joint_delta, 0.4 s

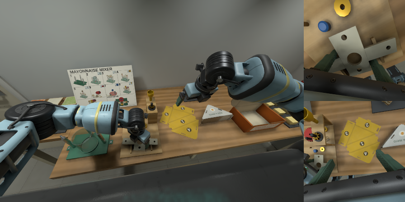R joints 88 56 -67 127 -104 96 61, 415 -236 249, 33 3 -94, 11 -99 1, 109. L joints 88 15 -105 102 -104 75 46, 358 18 28, -1 0 -100, -70 -72 0, 87. Torso joints 511. Base. Head -8 44. Camera 102 -11 580, 71 -10 -69, -14 -99 0

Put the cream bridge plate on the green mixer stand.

R501500500501500500501500 L534510519529533523507489 B500500500 E500500
